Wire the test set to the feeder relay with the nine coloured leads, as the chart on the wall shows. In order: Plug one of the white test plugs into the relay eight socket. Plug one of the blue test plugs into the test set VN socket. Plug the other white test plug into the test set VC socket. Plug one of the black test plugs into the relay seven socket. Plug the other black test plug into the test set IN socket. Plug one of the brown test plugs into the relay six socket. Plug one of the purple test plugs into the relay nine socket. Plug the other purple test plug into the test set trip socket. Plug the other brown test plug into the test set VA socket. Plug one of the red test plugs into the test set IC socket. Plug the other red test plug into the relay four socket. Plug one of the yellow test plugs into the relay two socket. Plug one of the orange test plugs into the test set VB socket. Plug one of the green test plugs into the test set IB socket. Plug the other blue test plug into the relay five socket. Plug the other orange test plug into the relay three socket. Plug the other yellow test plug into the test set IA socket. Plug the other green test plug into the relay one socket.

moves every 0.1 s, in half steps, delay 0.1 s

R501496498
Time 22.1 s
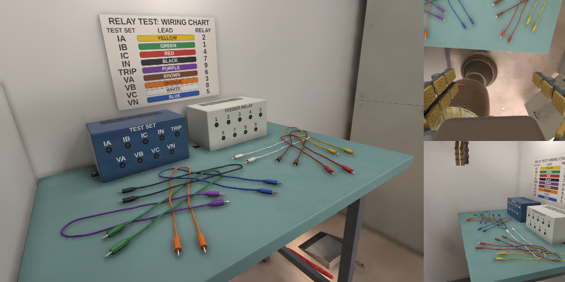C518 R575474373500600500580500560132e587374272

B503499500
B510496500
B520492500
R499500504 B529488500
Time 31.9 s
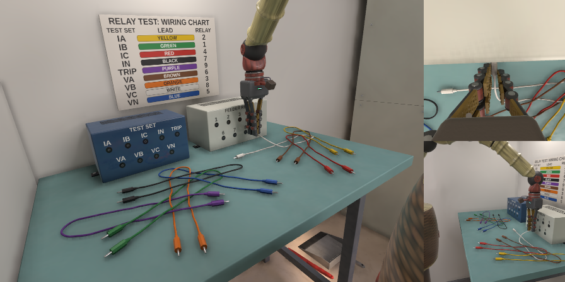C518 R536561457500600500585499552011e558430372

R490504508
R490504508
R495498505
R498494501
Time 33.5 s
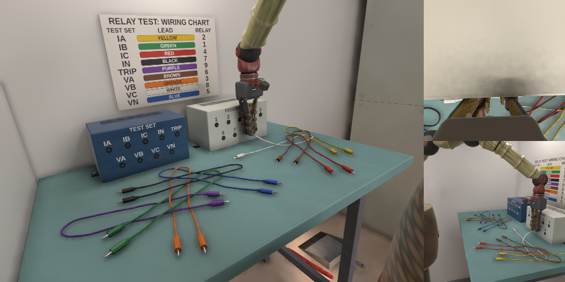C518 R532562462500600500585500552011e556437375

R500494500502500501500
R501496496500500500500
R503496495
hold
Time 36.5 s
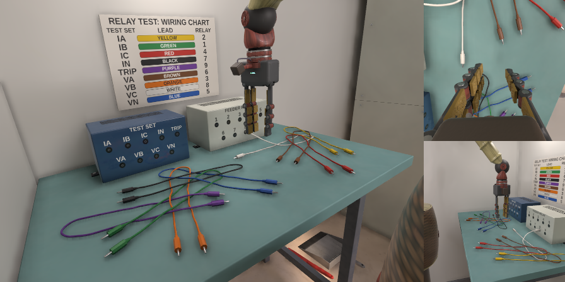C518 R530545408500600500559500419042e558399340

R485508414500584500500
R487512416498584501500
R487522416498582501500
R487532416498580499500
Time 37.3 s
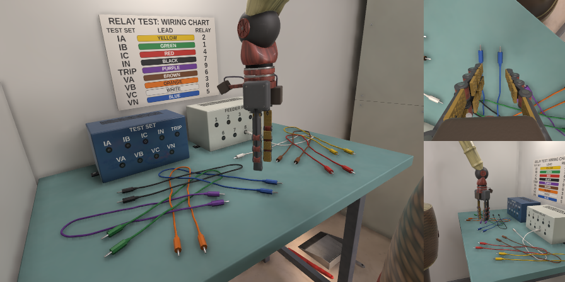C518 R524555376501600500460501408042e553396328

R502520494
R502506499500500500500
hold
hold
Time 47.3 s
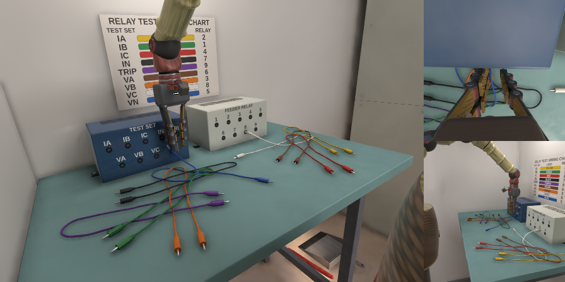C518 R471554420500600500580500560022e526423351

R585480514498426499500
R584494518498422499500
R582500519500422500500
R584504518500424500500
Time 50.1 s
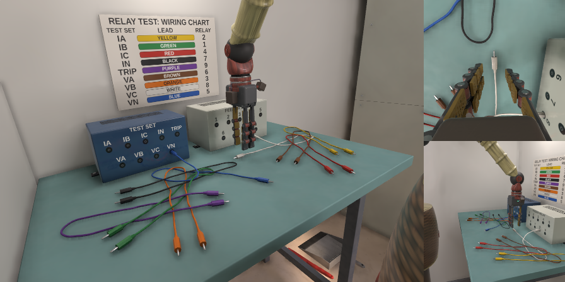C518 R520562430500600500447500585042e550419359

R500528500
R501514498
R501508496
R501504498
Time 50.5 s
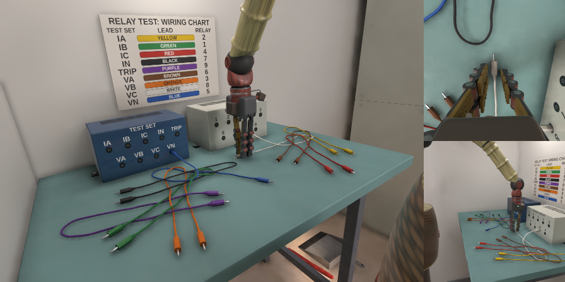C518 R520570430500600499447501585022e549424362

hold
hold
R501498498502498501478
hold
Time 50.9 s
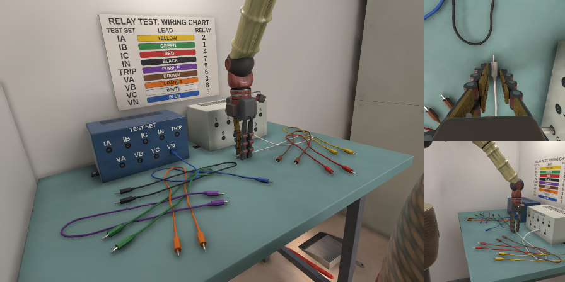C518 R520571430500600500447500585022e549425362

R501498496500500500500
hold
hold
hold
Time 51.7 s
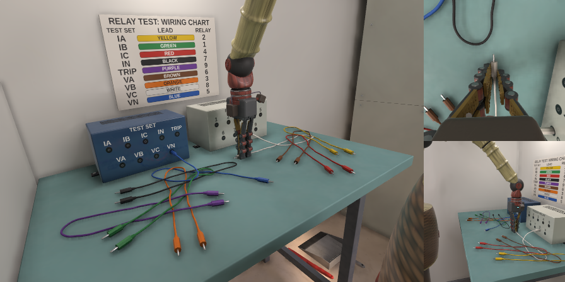C518 R520571430500600500446500584011e549425362

R501470498
R497438497500506500500
R487398493502526501500
R475382483500548500500
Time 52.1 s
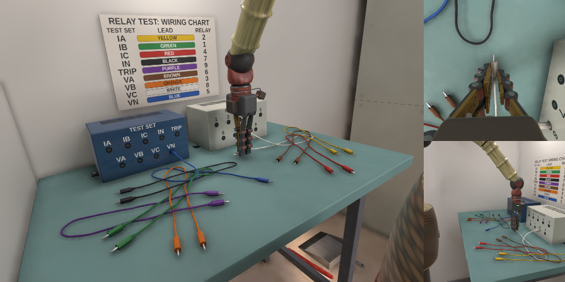C518 R520566431500600500447500585010e549421360

R453386475500564500500
R428406467498574499500
R405442459498580499500
R392470454498580499500
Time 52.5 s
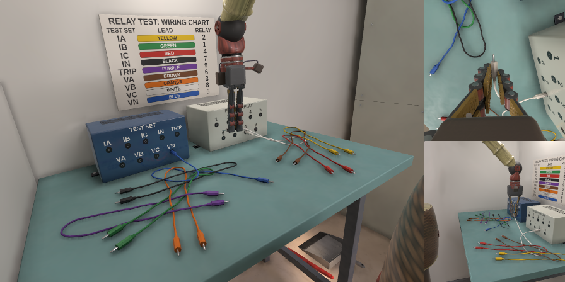C518 R512545427500600501485499599010e548410351

R387498450498580499500
R386514452499582502500
R388528454499582502500
R391540457499580502500
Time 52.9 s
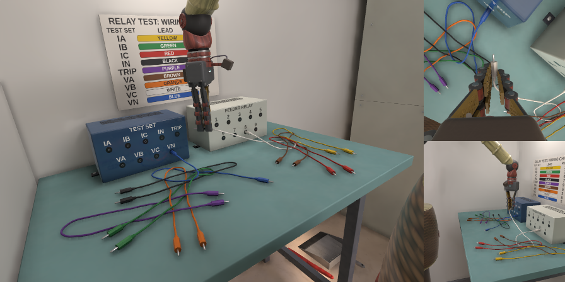C518 R489543418501600500539499592010e537411346

R392552464499576502500
R396560469499568502500
R414560482501544502500
R438552492501522502500
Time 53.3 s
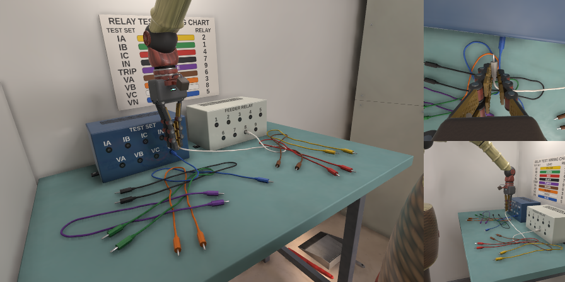C518 R467553411502600499580499560010e523421346

R467536502
R488520505
R498506506
hold
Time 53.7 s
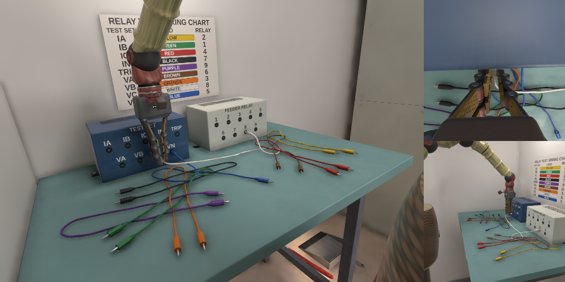C518 R457562410501600500585499553010e517429348

hold
hold
hold
R504496499
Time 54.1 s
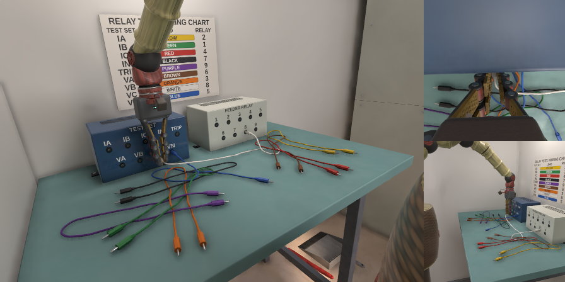C518 R457562410501600500585500553010e517430348

R506496502
hold
hold
R504496499
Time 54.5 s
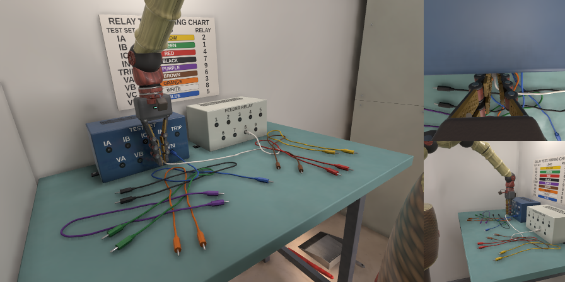C518 R458562411501600500585500553010e517430348

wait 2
R501496504499502502500
R498496508
R496496509
R496496509
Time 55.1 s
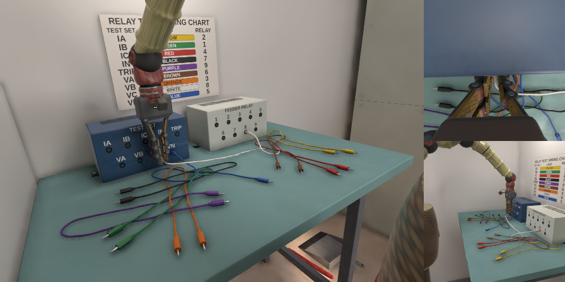C518 R457562411500600500585500552010e517430349

R495496511
R495494511
R495494513501500502500
R494492515503500503500
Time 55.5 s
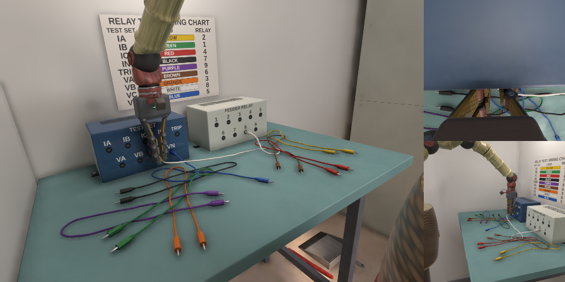C518 R456562413500600499585500552010e516432350

R494492517
R494490517505500503500
R492488516
R494488515505500503500
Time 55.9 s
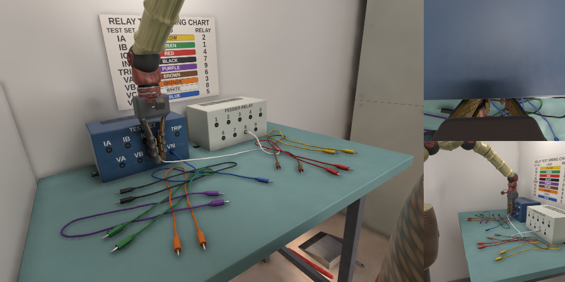C518 R455562415500600500585501552010e516434351

R494488515
R495488513
R498490506501500502500
R504494501500502500500
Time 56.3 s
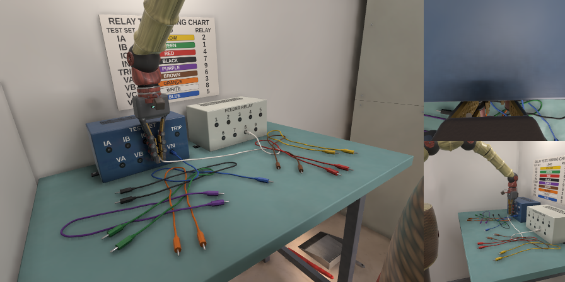C518 R455563415500600500585500552010e516434351

R507496498499502498500
R508496494
hold
hold
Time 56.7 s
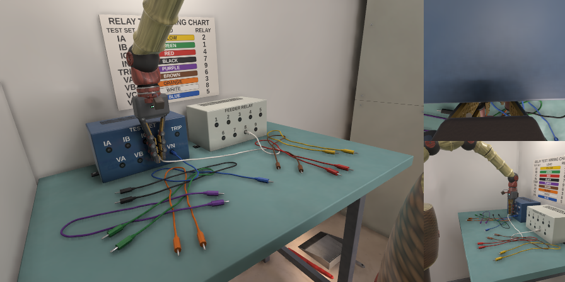C518 R455562415500600499585500552010e516434351

hold
R505494497500500500500
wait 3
R505494497500500500511
hold
hold
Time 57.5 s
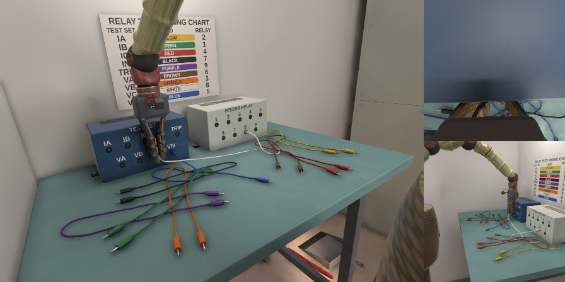C518 R455562415500600499585500552010e516434351

hold
hold
hold
R503494497
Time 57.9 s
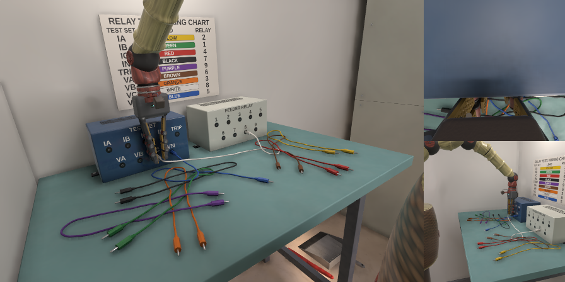C518 R455562415500600499585500552022e516433350

R506478485
R506458469500492500520
R496444451499472502500
R488446441500450500500
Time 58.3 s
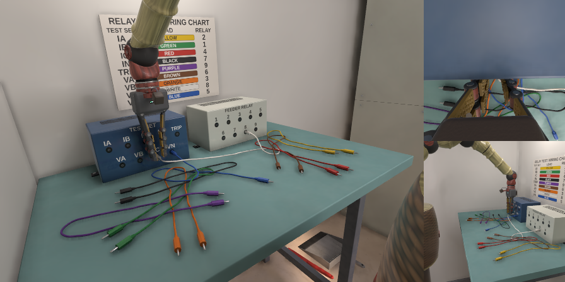C518 R455559412500600499584500553022e517430348

R480458443500434500500
R476470448500428500500
R473480452500426500500
R473486452500426500500
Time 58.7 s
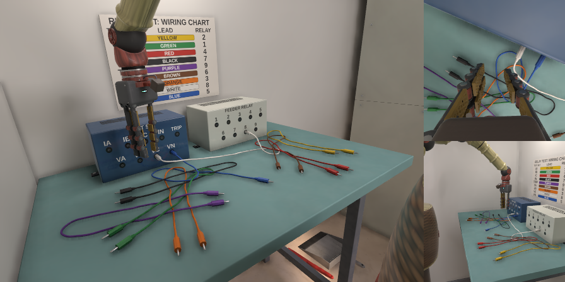C518 R450550400500600500551500586041e516422341

R472494449500426500500
R473506452500426500500
R474518456499426502500
R480530464498430501500
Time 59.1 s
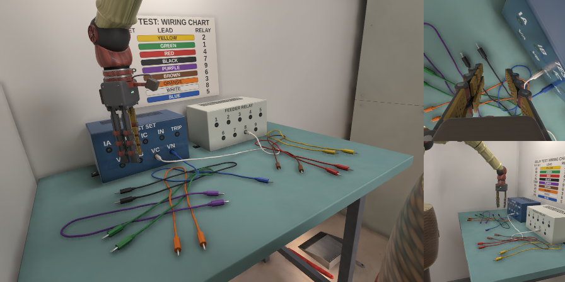C518 R444550391500600501502499600042e513420336

R486540476498440499500
R491542485500454500500
R498536493499474502500
R501522496499488502500
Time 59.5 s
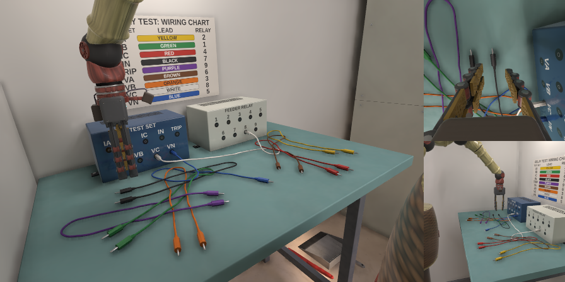C518 R441559386501600500464500593042e509425335

R502508499
hold
hold
R502518499502500501480
R502540499
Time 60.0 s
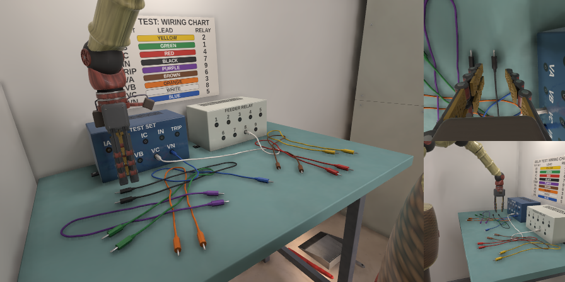C518 R441561386500600500462500592042e509427335

R502546499
R499530502
R502514501
R505508497
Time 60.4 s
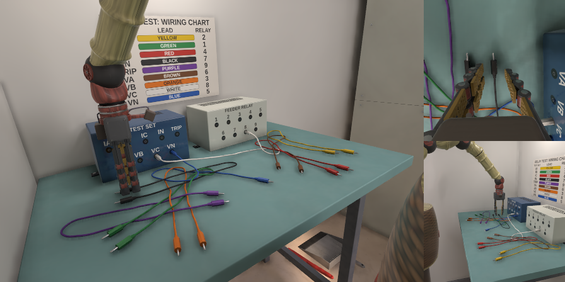C518 R440569386500600500461500592037e506431336

R505504497
hold
R502498501
R502498501500500500478
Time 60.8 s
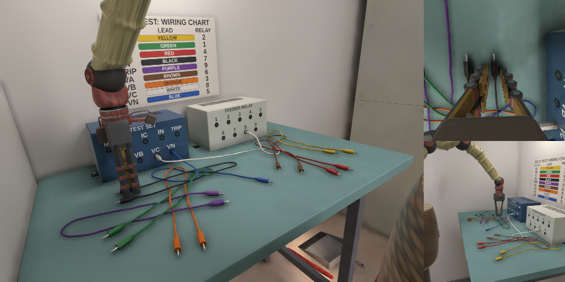C518 R441571386500600500461500592022e506432337

hold
hold
hold
hold
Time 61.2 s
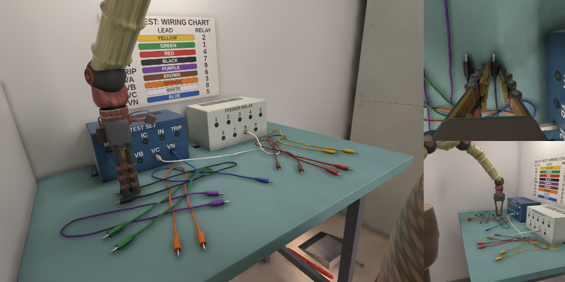C518 R441571386500600500461500592017e506433337

hold
hold
hold
hold
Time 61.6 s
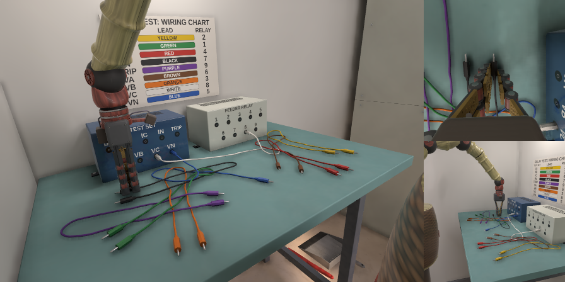C518 R441571386500600500461500592011e506433337

hold
R506470502
R511444505500502500500
R530414520499512502500
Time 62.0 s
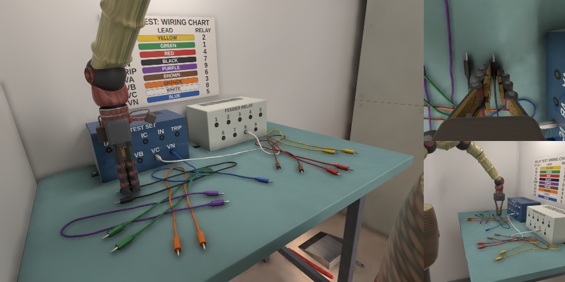C518 R441568386500600501461500592011e506432337

R557408535500522500500
R581414554500538500500
R597434564498548499500
R607454573499556498500
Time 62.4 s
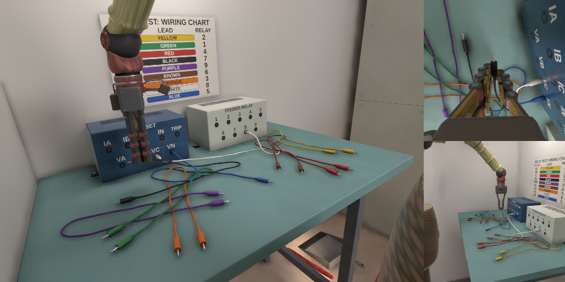C518 R452552394499600501480499598011e516420336

R610468578499558498500
R612476578501558498500
R614484577501558498500
R614488579501558498500
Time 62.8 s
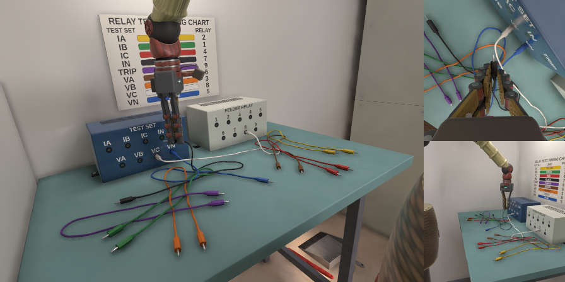C518 R474546409500600500519500598011e528414342

R614496579501558498500
R611504580501558498500
R611508580501556498500
R609514582501556498500
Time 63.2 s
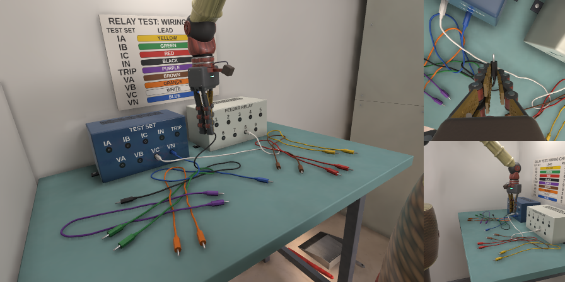C518 R496546425500600499556501583011e539414350

R605520583500556500500
R599534581501548498500
R589544581502536499500
R566550565502520499500
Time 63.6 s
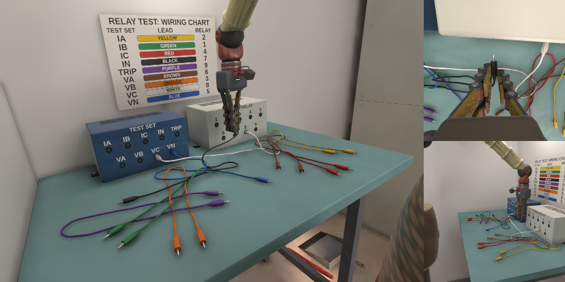C518 R517552442500600498582501558011e549420360

R538546545502510499500
R514534524
R502520509
R498508499
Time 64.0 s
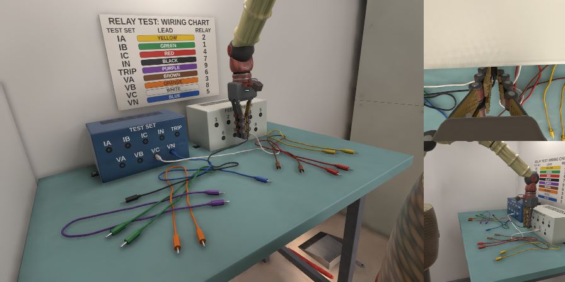C518 R524561450501600499586500552011e552429369

hold
hold
R501496498
hold
hold
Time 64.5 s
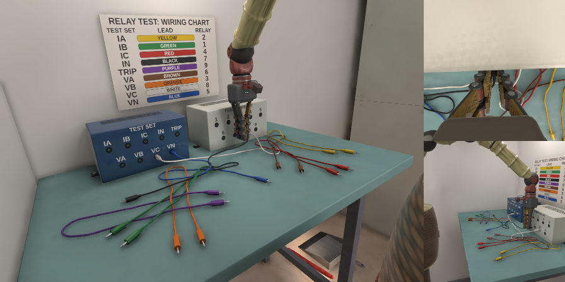C518 R524562450501600499585500552011e552430369

R499496498
R497496495
hold
R497496495
hold
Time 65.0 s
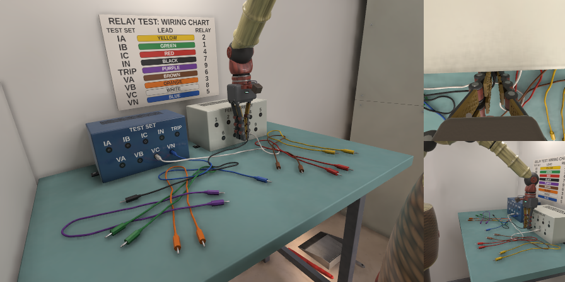C518 R524562450501600499585500552011e552430369

hold
hold
R498496501
R494496507501498502500
R493496511
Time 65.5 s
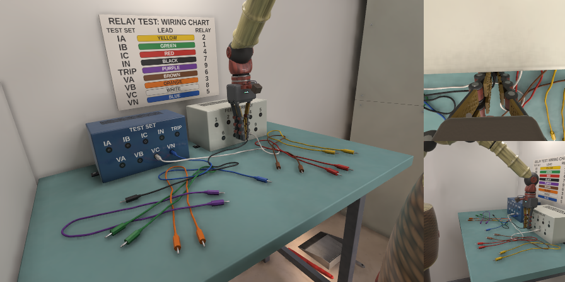C518 R524562450501600499585500552011e552430369

R494496509
R494494509
R494494509
R491492512
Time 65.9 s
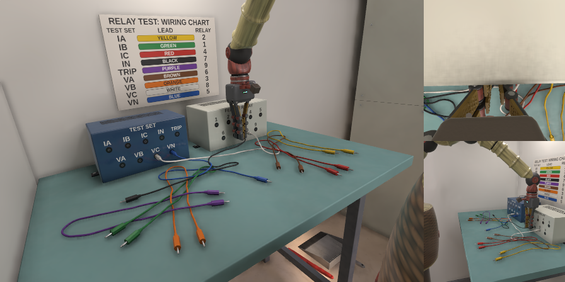C518 R522562453500600499585501553011e551432370

R490490514504500501500
R490490514506500502500
R490488514508500502500
R490488516
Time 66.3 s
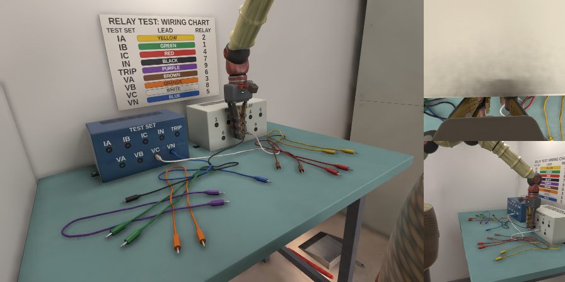C518 R521562454500600499585501553011e551434371

R492486516
R493486513507500504500
R493488513505500503500
R497490505502500501500
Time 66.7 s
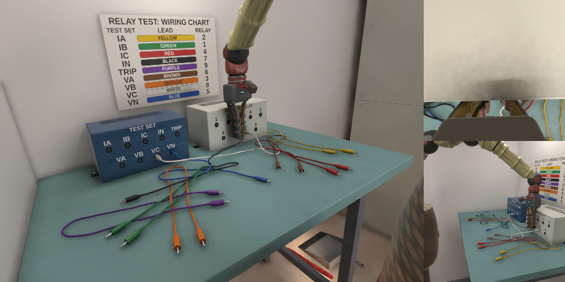C518 R521562455500600500585500553011e550435372

R501492498500500500500
R503494495498500499500
R504494491
hold
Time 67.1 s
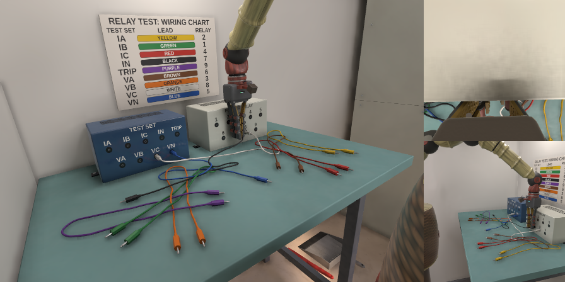C518 R521562455500600499585500553011e550434372

hold
hold
R502494494500500500500
hold
hold
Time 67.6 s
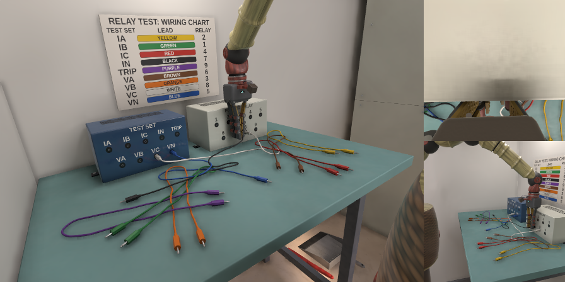C518 R521562455500600499585501553011e551434371

hold
R502494494500500500511
hold
hold
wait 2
